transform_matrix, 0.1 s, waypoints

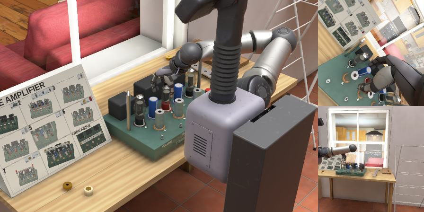R 420 -194 216, 0 -2 -100, 100 5 0, 55, tips 12 5 104, 20 73 105, 6 72 105, -8 34 55. Base. Camera -538 877 1080, 57 -62 -54, -73 -68 2
matrix: -0.048 0.999 0.004 0.420 0.999 0.048 -0.017 -0.194 -0.017 0.003 -1.000 0.216; gripper: 0.055; thumb: 0.012 0.005 0.104; index: 0.020 0.073 0.105; middle: 0.006 0.072 0.105; ring: -0.008 0.034 0.055
base: 0.000 0.000 0.000

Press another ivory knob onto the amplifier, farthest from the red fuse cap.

matrix: -0.280 0.960 0.003 0.430 0.960 0.280 0.000 -0.105 0.000 0.003 -1.000 0.217; middle: 0.006 0.073 0.105; ring: -0.008 0.034 0.056
